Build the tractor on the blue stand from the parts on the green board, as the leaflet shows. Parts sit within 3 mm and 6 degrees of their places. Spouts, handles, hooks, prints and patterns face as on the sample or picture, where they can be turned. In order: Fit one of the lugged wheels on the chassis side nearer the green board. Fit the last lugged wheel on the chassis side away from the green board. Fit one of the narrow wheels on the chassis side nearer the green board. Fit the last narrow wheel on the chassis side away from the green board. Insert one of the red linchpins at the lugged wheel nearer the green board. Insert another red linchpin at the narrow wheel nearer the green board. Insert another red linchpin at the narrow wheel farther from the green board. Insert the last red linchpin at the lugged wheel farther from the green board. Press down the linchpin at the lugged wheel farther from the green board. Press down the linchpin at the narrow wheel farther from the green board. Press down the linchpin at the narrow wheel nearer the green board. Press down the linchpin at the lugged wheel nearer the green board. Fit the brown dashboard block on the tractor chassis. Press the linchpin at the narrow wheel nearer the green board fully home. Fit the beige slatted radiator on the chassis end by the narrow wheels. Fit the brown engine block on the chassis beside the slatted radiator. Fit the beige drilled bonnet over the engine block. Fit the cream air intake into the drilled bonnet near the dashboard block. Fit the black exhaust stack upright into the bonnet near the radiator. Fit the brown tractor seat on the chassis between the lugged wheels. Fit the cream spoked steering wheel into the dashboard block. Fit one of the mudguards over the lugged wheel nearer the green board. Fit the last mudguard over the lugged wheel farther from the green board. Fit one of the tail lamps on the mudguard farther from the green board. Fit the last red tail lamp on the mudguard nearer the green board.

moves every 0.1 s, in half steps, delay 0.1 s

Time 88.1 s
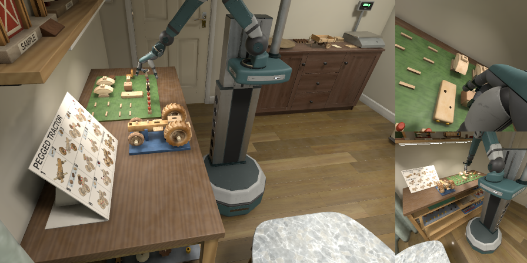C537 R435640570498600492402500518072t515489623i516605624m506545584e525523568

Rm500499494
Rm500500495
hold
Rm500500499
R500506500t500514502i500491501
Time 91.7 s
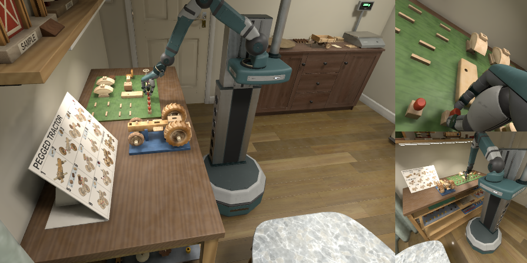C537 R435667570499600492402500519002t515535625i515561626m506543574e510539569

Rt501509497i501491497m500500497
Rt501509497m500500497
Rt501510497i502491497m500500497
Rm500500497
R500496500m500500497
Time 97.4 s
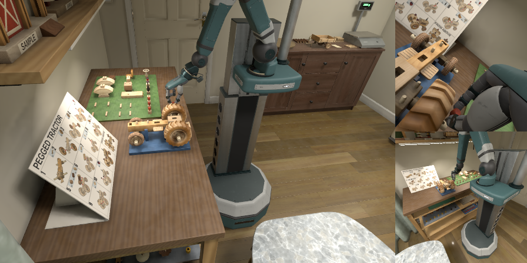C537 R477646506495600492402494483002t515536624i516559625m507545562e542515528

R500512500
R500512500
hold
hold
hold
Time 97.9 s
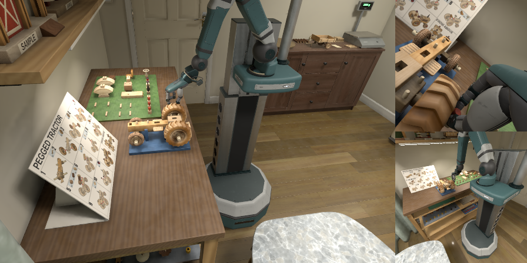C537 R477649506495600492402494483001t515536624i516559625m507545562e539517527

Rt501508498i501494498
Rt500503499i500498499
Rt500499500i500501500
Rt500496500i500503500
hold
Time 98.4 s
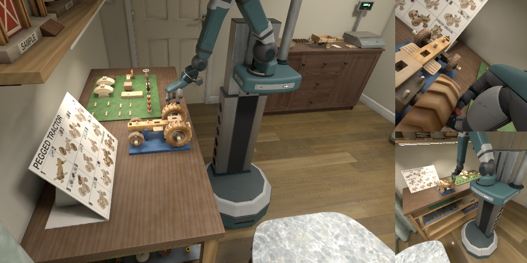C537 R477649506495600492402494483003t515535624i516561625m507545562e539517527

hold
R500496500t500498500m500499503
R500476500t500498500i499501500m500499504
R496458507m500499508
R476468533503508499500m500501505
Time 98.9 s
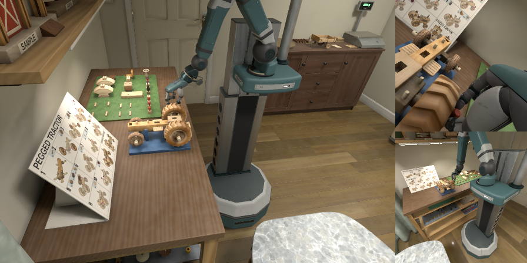C537 R477648506495600492402494483007t515531624i516563625m507544565e541516528

R452492561504514497500t500499500m500500503
R436510579504518497500m500500502
R431514588504518497500
R432516591505518498500m500500502
R431516593505516498500m500500502
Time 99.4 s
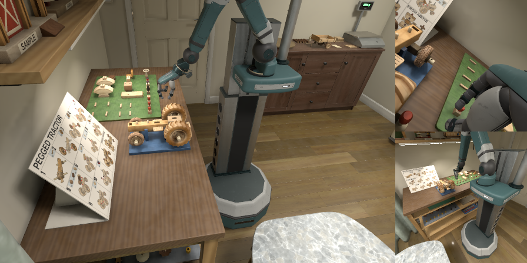C537 R465645521496600495400496495009t515530624i515564625m507544570e538517534

R430516594504516497500m499500502
R430516594504516497500m499500502
R432516591504514497500m500500502
R437520586504512497500
R445530575503508499500m500500501
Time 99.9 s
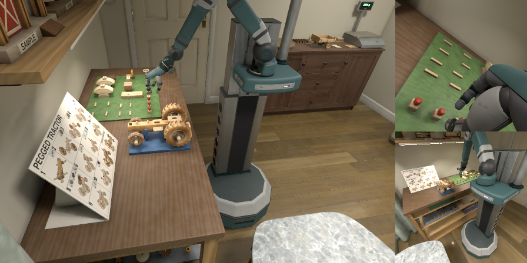C537 R447649544499600498400499509009t515530624i515564625m506543573e527525543

R458540559503506499500
R478544534
R493540512
R501522503501500503500
R502508501
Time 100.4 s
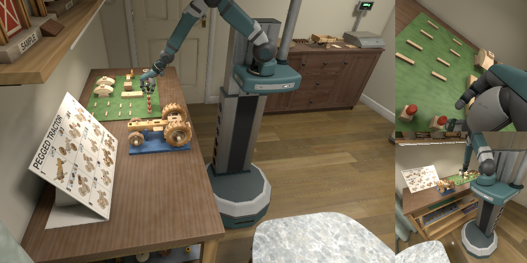C537 R438659556501600500401501514009t515530624i515564625m506543574e518535549

hold
hold
R500516500t500498500i500502500
R501532498
R501536498
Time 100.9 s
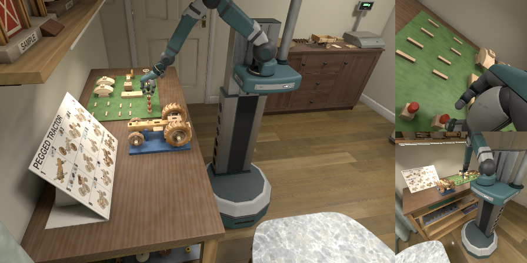C537 R438661556500600500401500514009t515529624i515564625m506543574e517537549

R500528500
R500516500
R500504500
hold
hold
Rt500504500i500496500
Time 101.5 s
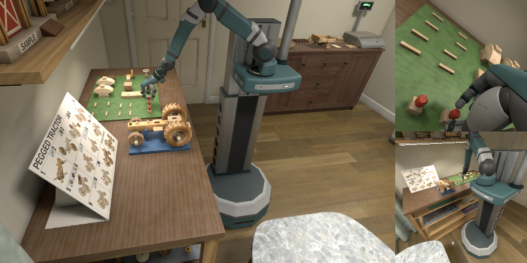C537 R438667556500600500401500514012t515528624i515566625m506543574e514541549

hold
Rt500504500i500496500
Rt500503500i500496500
Rt500503500i500496500
Rt500503500i500496500
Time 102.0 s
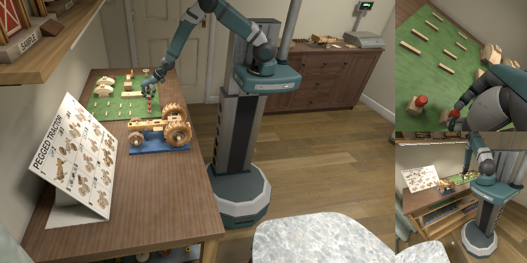C537 R438667556500600500401500514004t515533624i515561625m506543574e514541549

Rt500499500i500499500
Rt501503499i501496499m500500499
Rt501507498i501493497m500500497
Rt501510497i501490496
Rm500500497
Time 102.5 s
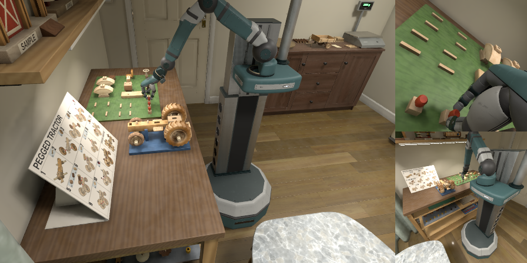C537 R438667556500600500401500514002t515533624i516558625m506544572e514541549

Rt501510497m500500497
R500492500m500500497
R500476500m500500497
R500460500m500500497
R501450498
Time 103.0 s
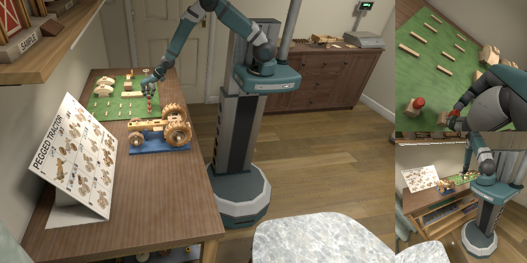C537 R438664556500600500401500514002t515534624i516558625m506544568e515539549

R499450477500494500500m500500497
R495452441500488500500
R491460409500482500500i501492498m500500497
R491466396500480500500
R491470392498480499500
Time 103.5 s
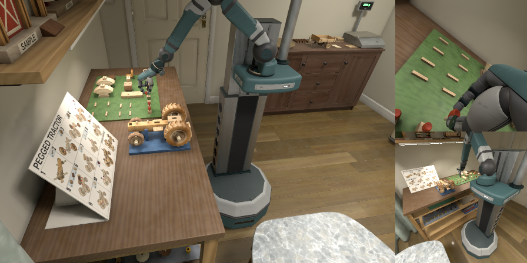C537 R437652543499600500400499505002t515534624i516558625m506544564e521532544

R491472389498480499500t501508498i502491497m500501499
R490474386500478500500
R490476386500478500500
R491476389498480499500
R493476393498482499500
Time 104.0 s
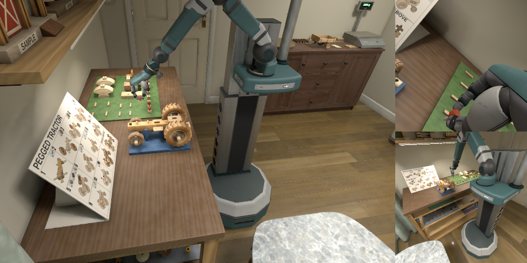C537 R434645515500600501401500486002t515534624i517558625m506545563e523530532

R493478406500484500500
R496482426500488500500
R498490452500492500500
R500496478
hold
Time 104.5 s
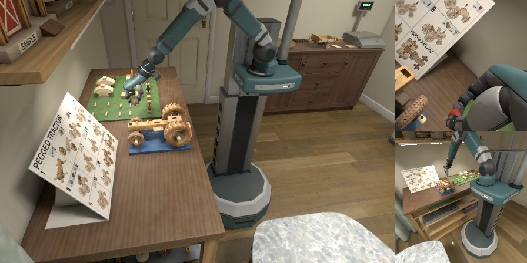C537 R433641496500600501403500474002t515534624i517558625m506545563e524530524

hold
hold
B503500500
B510500500
B516500500
B513500500
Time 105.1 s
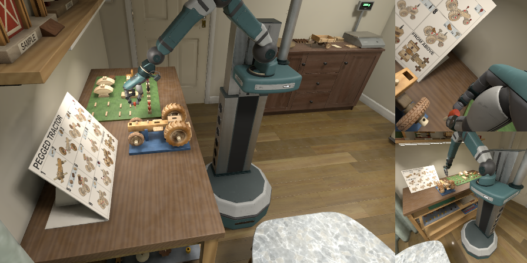C537 R433641495500600500403500474002t515534624i517558625m506545563e524530522

hold
hold
hold
hold
hold
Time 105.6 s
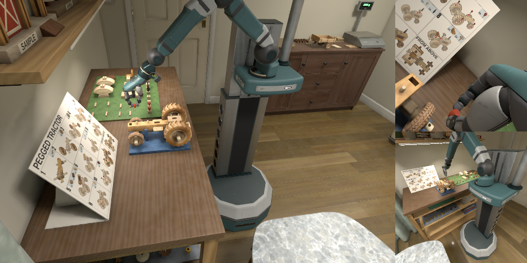C537 R434641492500600500403500475002t515534624i517558625m506545563e525530519

hold
hold
hold
R500502500
R500518500501498503500
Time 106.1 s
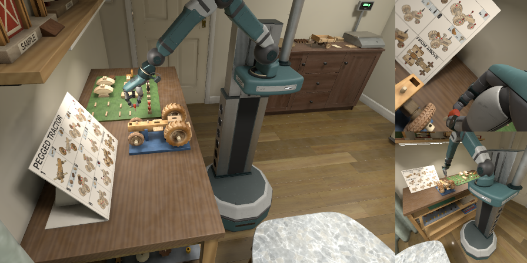C537 R434641491500600500403500474002t515534624i517558625m506545563e525530519

R501536498500498504500
R501544498500498504500
R501540498500498504500
R502530501
R500520500
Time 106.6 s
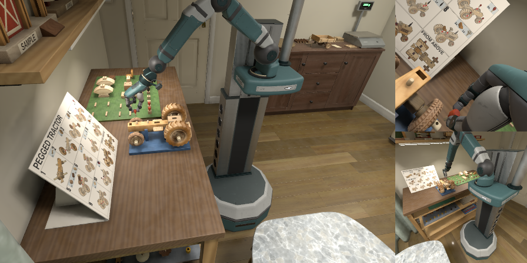C537 R434649491497600501404497473002t515534624i517558625m506545563e522534518

R500510500t502509497
hold
hold
hold
R500500500
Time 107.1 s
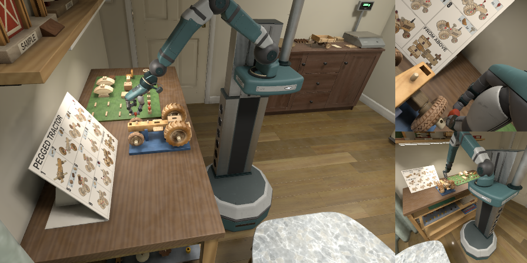C537 R434652491497600500404497473002t516534624i517558625m506545563e520536518

R499504502
R499510502499500502500
R501512503
R502514501
R500512500
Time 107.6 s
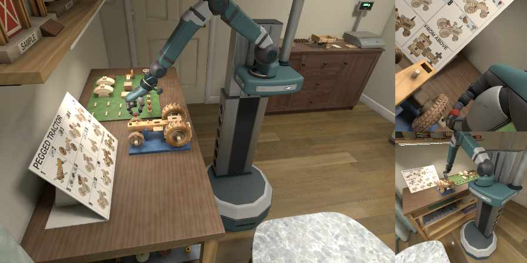C537 R434654491496600500404496473002t516534624i517558625m506545563e520536517

R500512500
R500510500
hold
hold
hold
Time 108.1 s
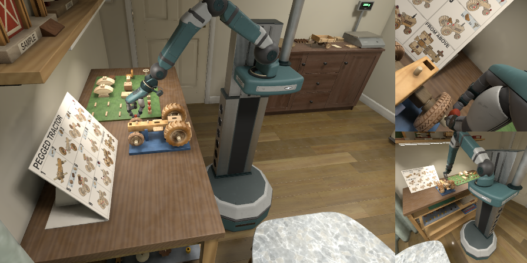C537 R433655491496600500404496473002t516534623i517558625m506545563e519538517

Rt500504499i500496499
Rt500499500i500499500
Rt500498500i500502500
Rt500497500i500503500
hold
hold
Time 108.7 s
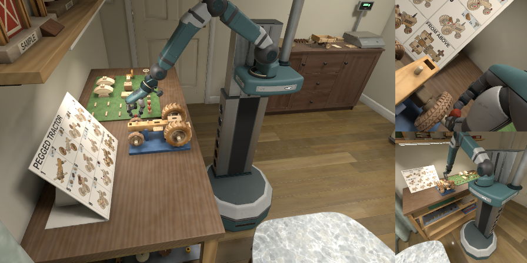C537 R434656491496600500404496473006t516532624i516561625m506545563e519538517

Ri500502500m500498503
Ri499502500m500497505
R500486500t499499501i499502500m500500506
R501464503m500500504
R503456524498506499500
R509472564496516498500t500499500m500500502
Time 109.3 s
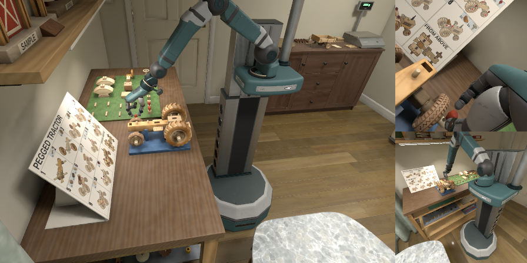C537 R434653491496600500404496473009t515530624i516564626m507543569e520536518

R512490597495524497500m500500502
R513498613493528496500m500500502
R513500617493530496500m500500502
R515500618495530497500m500500502
R515502618495530497500m500500502
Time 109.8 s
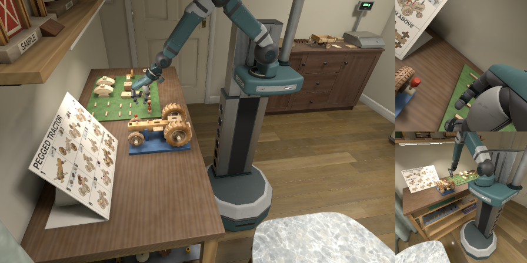C537 R437649514498600496400497494009t515529624i515564626m507543571e523530528

R514504616495530497500m500500502
R511516600495526497500m500501502
R510538575496520498500
R507550547498512499500
R502550522
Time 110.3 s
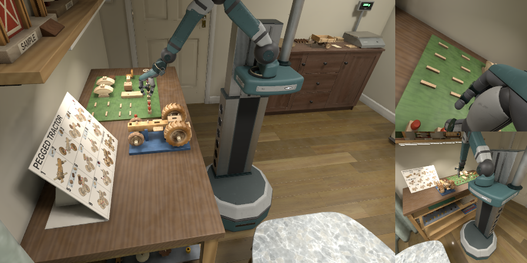C537 R440653540498600491402500518010t515529624i515564626m507543574e523530539

R500536509
hold
hold
hold
hold
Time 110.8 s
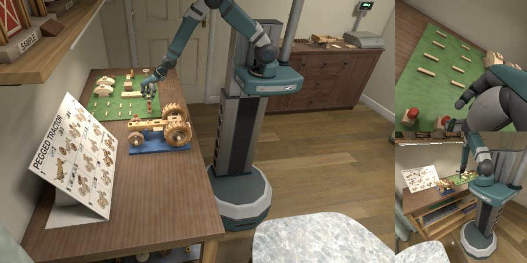C537 R440660543498600491402500521010t515529624i515564626m507544575e519535540

R502518501t500498500i500502500
R503532499
R503534499
R500526500
R500514500
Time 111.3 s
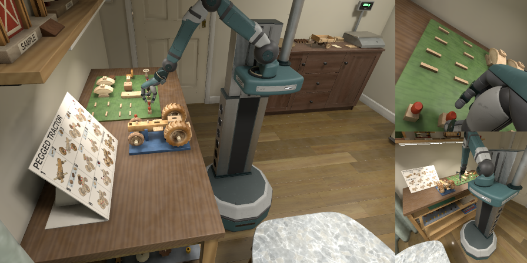C537 R441665543498600491402500520012t515527624i516566626m507544575e517538541

R500506500
hold
hold
Rt500506500i500495500
hold
Ri500494500
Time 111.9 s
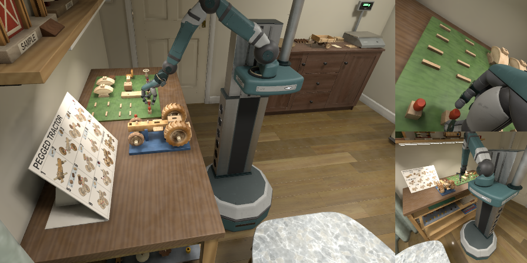C537 R440667543498600491402500520011t515528624i516565626m507544575e516540541

Rt500505500i500494500
Rt500504500i501494500
Rt500501499i500498499
Rt501504498i501494497m500500499
Rt501509497i502491496m500500497
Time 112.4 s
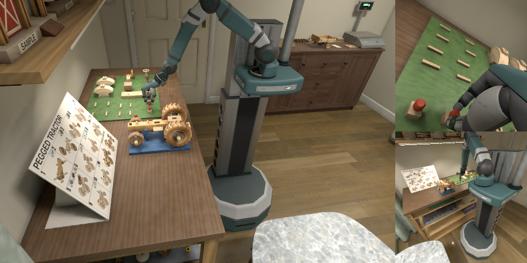C537 R440667543498600491402500520003t515533625i516559626m507544575e516539541

Rt501511497i502490497
Rm500500497
R500496500m500500497
R500484500t501509497m500500497
R500470500m500500497
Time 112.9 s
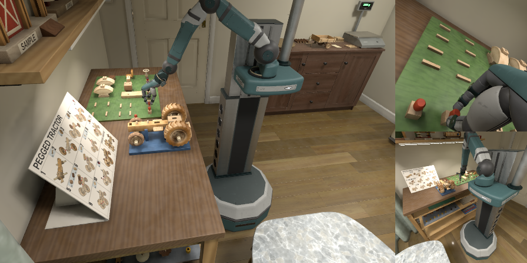C537 R440667543498600491402500520002t515534624i516558625m507544571e516539541

R500458500
R501448498m500500497
R501430494500498500500
R501414485501496498500m500500497
R498412461501492498500
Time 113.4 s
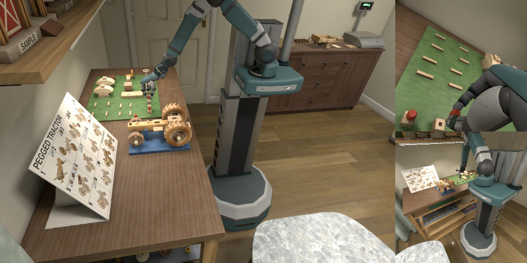C537 R440655542498600492402500520002t515534624i516558626m507544566e522531540

R499426434500486500500m500500497
R497448410500482500500
R498468397498480499500
R498484393498480499500
R497494390498480499500
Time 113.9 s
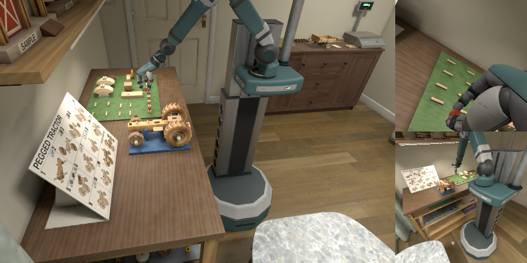C537 R440638525499600492400500508002t515534624i516558626m507544563e531523533

R499500386498480499500
R499500386500480500500
R499500386500480500500
R499500386500480500500
R500502387498482499500
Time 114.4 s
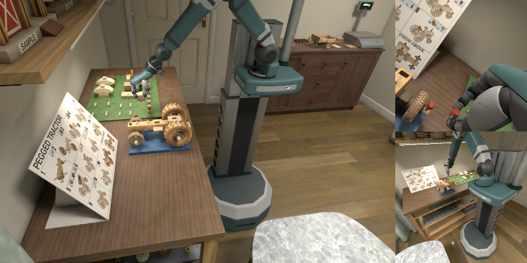C537 R439637497502600492401501489002t515534624i516558626m507544563e530525522

R500500389498482499500
R500500392500482500500
R499500398500484500500
R500500419498488499500
R499498441499492502500
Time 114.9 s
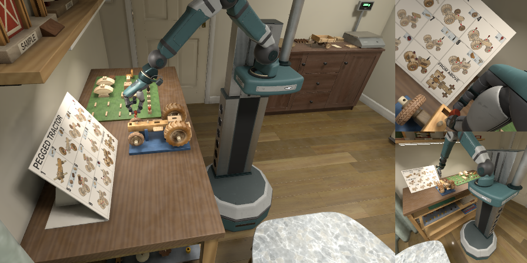C537 R439637469504600492404501473002t515534624i516558626m507544563e528530511

R502498467499496502500
R502500488
hold
R501500498500500500500
B501500500
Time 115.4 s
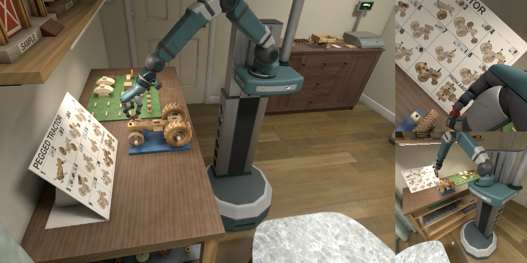C537 R439637461504600492405501469002t515534624i516558626m507544563e527532508

B509500500
B521500500
B529500500
B525500500
hold
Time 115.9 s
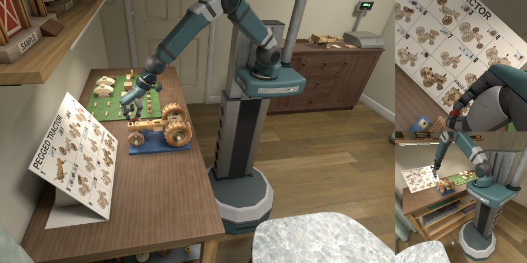C537 R441637454504600492405501469002t515534624i516558626m507544563e529532500

hold
hold
hold
Rt502509498m500501500
hold
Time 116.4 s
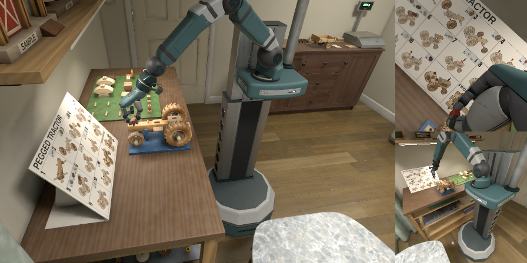C537 R441637451504600492405501469002t515534624i516558626m507544563e529532498

hold
hold
hold
hold
R501524503501498503500
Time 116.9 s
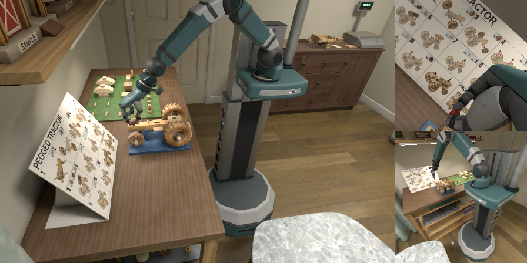C537 R441637451504600492405501469002t516534624i516558626m507545563e529532498

R502546501500496504500
R500560500502496505500
R500554500500496504500
R501542503
R502528501
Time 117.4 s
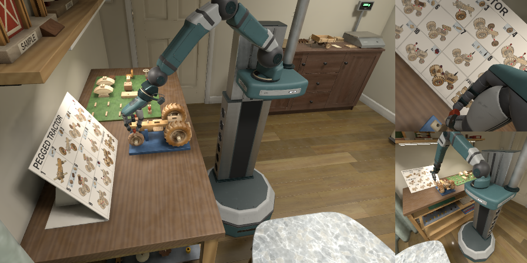C537 R441648451501600492406498467002t516534624i516558626m507545563e525537496

R500514500
R500504500500500500500
hold
hold
R500506500
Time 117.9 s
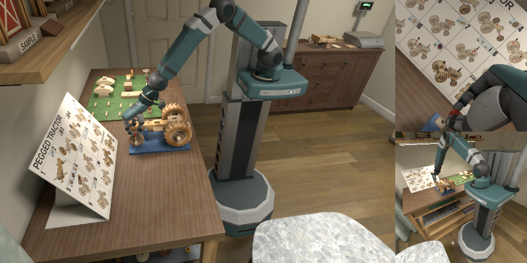C537 R441652451500600492406498467002t516534624i516558626m507545563e524539495

R500512500501500498500
R500514500
R500512500
R500510500
R500510500
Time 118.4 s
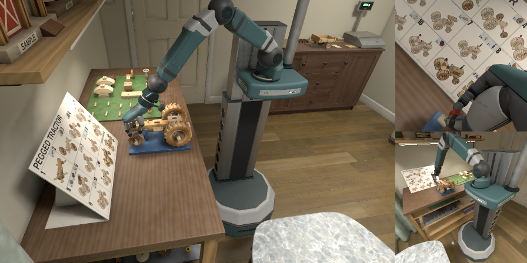C537 R441654451501600493406499467002t516534624i516558626m507545563e523540495

R500508500
hold
hold
hold
hold
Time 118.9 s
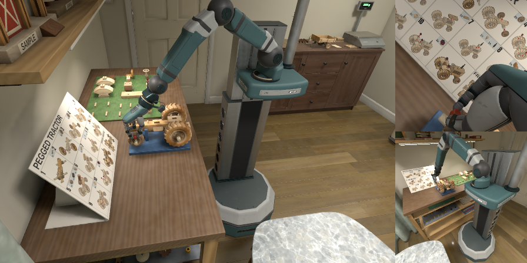C537 R441655451501600493406499467002t516535624i516558626m507545563e523541495

hold
hold
hold
hold
Rt500506498i500493498
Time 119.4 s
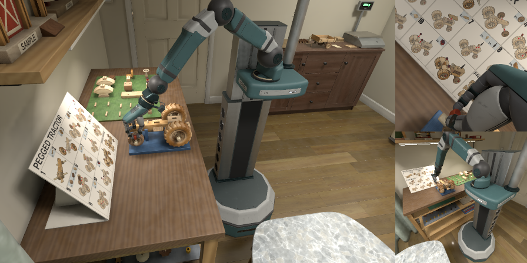C537 R441655451501600493406499467002t516535624i516558626m507545563e523541495

Rt500502499i500498499
Rt500499500i500501500
Rt500497500i500503500
Rt500496500i500504500
Rt500496500
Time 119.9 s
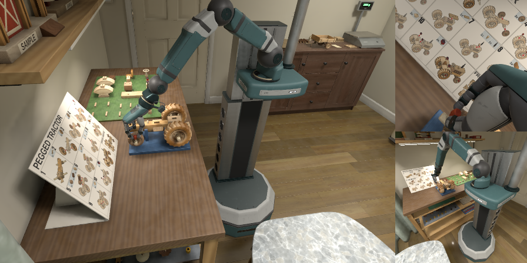C537 R441656451501600493406499467005t516532624i516561626m507545563e523541495

Rt500498500i500503500m500500502
Rm500498504
R500494500t499500500i499501500m499499507
R500476500m499500505
R500456504m500500503
